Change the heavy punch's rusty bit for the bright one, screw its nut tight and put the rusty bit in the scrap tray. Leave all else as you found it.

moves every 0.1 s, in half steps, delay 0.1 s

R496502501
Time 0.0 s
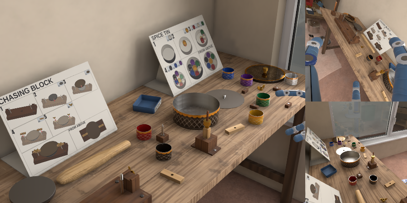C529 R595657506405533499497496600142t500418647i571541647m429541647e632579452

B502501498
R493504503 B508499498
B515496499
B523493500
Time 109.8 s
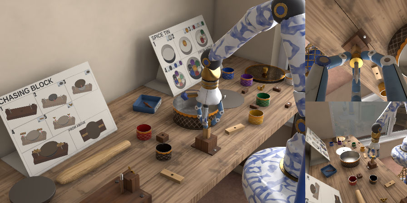C529 R549706586500600500517500598026t500479647i519509646m483511647e597589549

R500498500500382498500t500497500m498501500
R500500500500382498500
R500500500502382500500i501501500m498501500
R500498500502382500500t500499500i501502500e525506522
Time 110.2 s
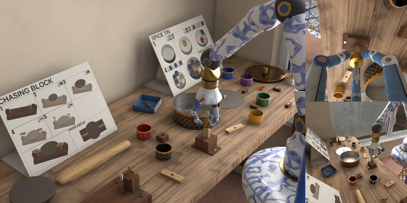C529 R549706586500600500445500583030t500477647i520510646m481512647e599590552

R500498500500380500500
R500500500500382498500t500499500m499500500
R500500500502384498500
R500498500502384500500
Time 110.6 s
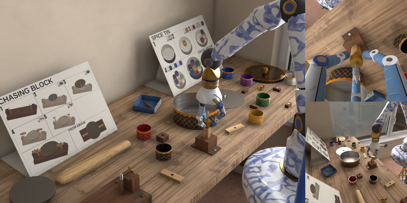C529 R549706586500600500400500500033t500476647i521512646m479512647e605591557

R500498500500382500500
R500500500500382498500e529518531
R500500500502384500500
R500500500502392500500
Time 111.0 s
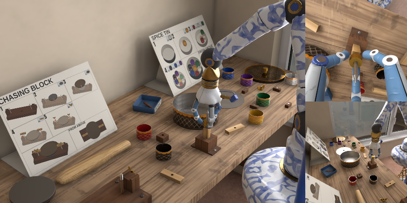C529 R549706586500600500435500424033t500476647i521512646m479512647e611595564

R500500500500430500500
R500500500500474500500
hold
hold
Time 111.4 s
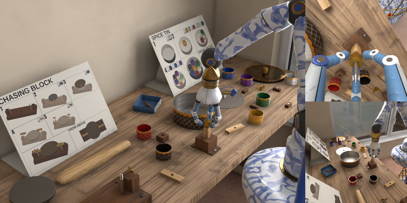C529 R549706586500600500462500407033t500476647i521512646m479512647e613596566

Rt500503500i498499500m502499500
R500500500500502500500t500505500i496498500m504497500
Rt500505500
R500500498500504500500t500505500i496498500m504497500
Rt500501500i496498500m504498500
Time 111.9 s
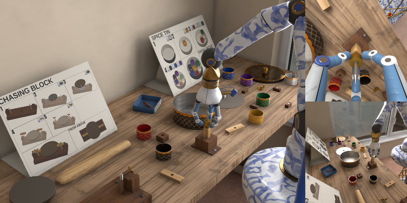C529 R549706586500600500461500408026t500480647i518510646m482510647e613596566

R500500500500506500500t500505498i494497498m507496497
R500500500500522500500t500511495i488493494m513493493
R500500500500540500500t500515492i483491490m518490489
R500498500498550500500t500510496i489494494m512493494
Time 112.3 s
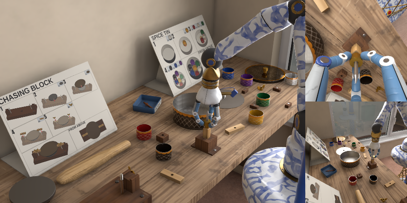C529 R549706586500600500451500413022t500481647i517509646m484510646e611595564

R500498500498554500500t500509496m510492494
R500498500500556500500i488496494
R500498498500558500500m509490494
R500498498500558500500t500510496i486498494m509489494
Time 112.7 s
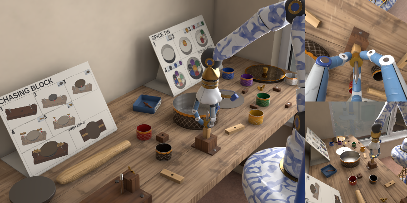C529 R549706586500600500421500439021t500481646i518506646m486512646e608593561

R500498500498554500500t500511495i484499493m510486493
R500500500500486500500t500512494i483499493m510485492
Rm509484492
Ri483499493
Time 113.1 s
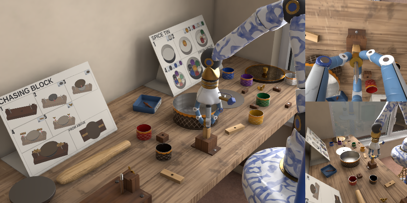C529 R549706586500600500411500454021t500482646i517506646m486512646e607593560

hold
R500498500500500500500
Rt500508497i490498496m508491495
Rt500502499i498500499m502498499
R500500500500498500500t500499500i501500500m499500500
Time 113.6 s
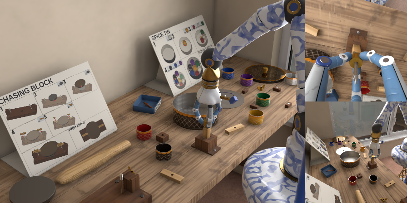C529 R549706586500600500415500447021t500481646i516508646m484511646e608593560

Rt500499500i501501500m499500500
R500500500498490500500t500498500i501501500m498500500
R500498500500466500500t500498500i502502500m498501500
R500498500500442500500t500497500m498501500
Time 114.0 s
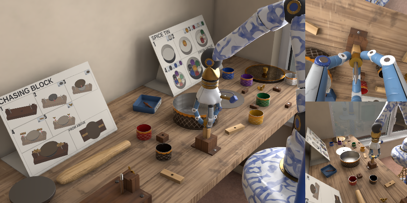C529 R549706586500600500422500437027t500479646i519509646m482512646e609593561

R500498500500434500500t500498500
R500500500500440500500i501501500m498500500
R500500500502466500500t500499500i501502500
hold
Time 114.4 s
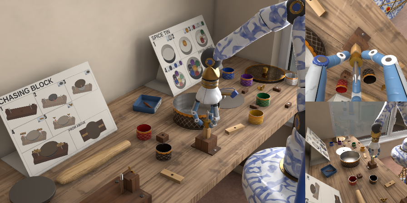C529 R549706586500600500451500413030t500477646i520510646m480513647e611595564

R500498500500498500500i501502501m499500500
hold
R500500500
R500500498500502500500t500504500i497498500m503498500
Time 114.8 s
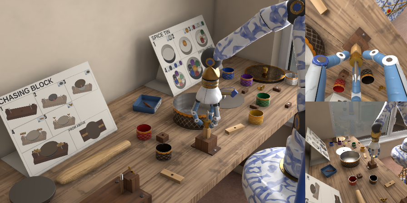C529 R549706586500600500453500412033t500476647i521512647m479512647e611595564

Rt500505500i495497500m504497500
R500500500500502500500t500505500m504497500
R500500500500502500500i495497500m504497500
R500500500500502500500t500506497i492496496m508495496
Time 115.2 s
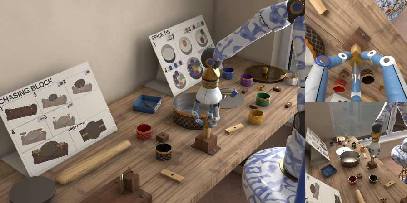C529 R549706586500600500452500412024t500480647i517510647m482510647e611595564

R500500500500504500500t500516492i481489488m519489488
R500500500500506500500t500524486i472484479m528484479
R500498500500516500500t500524486i472484479m528483479
R500498500500528500500
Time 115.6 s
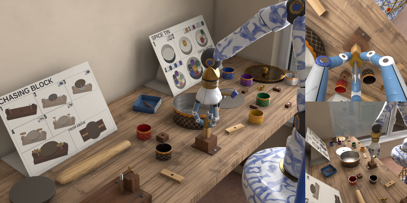C529 R549706586500600500449500414020t500482646i515508646m485509645e611595564

R500498500500534500500
R500498498500532500500m526482480
R500498498500532500500i470487479m524481481
R500498498498534500500
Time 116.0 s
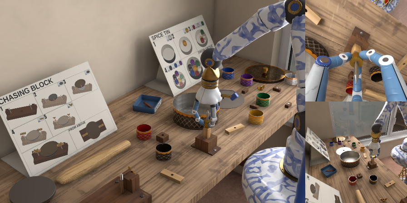C529 R549706586500600500428500430020t500482646i518505646m488512645e609594562

R500498498498534500500i468490479m522478481
R500496498500532502500i469492481
R500496500500532502500t500522488i470494482m519476482e499496494
R500498500500534500500t500523487i468494481m520473480
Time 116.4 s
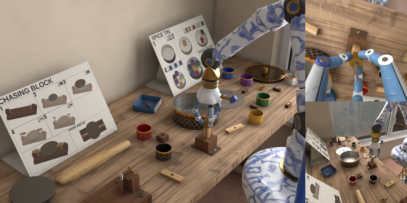C529 R549706586500600500415500447020t500482645i517503645m489514645e608593560

R498498500500534500500i468496481m520472480
R498496500500530500500i467497481m519471480
R500496500500522500500
R500498500500516500500t501523487i467498481m519470480
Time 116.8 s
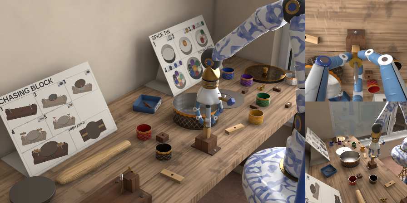C529 R549706586500600500406500467020t500482645i517503645m489514645e607592559

R500498500500514500500t501523487i467499481m518469479
R500498500500512500500
R500498500500512500500t501523487i467500482m518467479
R500498500498512502500
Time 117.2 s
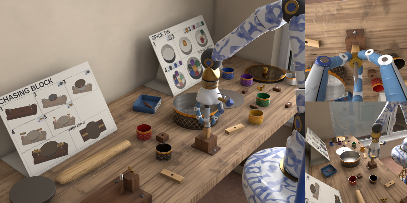C529 R549706586500600500403500476020t500482645i516504645m488514645e606592558

R500498502498514502500t501523487i467501482m517466479
R500500500502496498500
R502500500502492498500t501524486i472493482m517467478
hold
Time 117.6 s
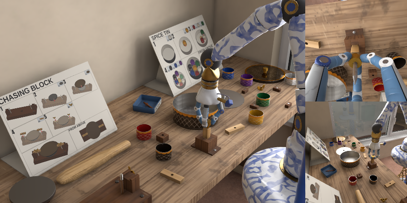C529 R549706586500600501403501475019t500481646i511511645m487512645e606592558

Rt501524487i474491484m518467478
Rt501524486i475491484
R500500500500500500500
hold
hold
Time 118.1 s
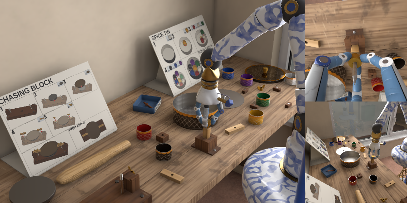C529 R549706586500600501403500475019t500480646i512510645m486511645e606592558

hold
R500500500500500500500t501525486i476491485
hold
hold
hold
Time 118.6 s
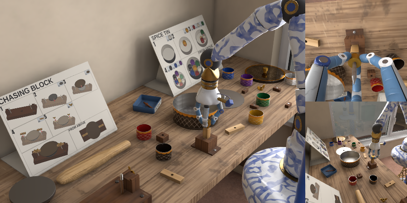C529 R549706586500600501404501473019t500480646i511510645m486511645e605592558

Rt501526486i478491486
R502500500500506500500e493496493
R502500500500508500500e486494485
Rt501521489i482492489m517474482e485494483
R502500502t500508497i493497497m507489495
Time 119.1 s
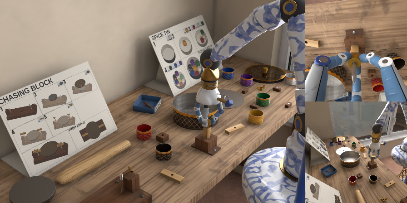C529 R549706586500600501403501475019t500480646i512509645m486511645e604591557

R504500503t500499500i500501500m499500500
Rt500499500i500501500
Rt500498500i500501500m497499500
Rt500498500i500502500m497499500
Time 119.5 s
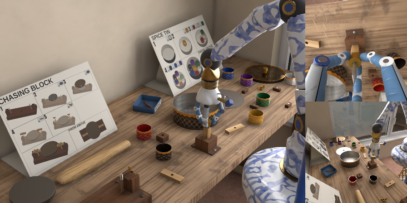C529 R549706586500600501403500476024t500478646i514510645m485513646e603591555

Rt500495500i504504500m494501500
Rt500490500i513507500m487504500
Rt500485500i519509500m483507500
Rt500484500i519509501m483508501
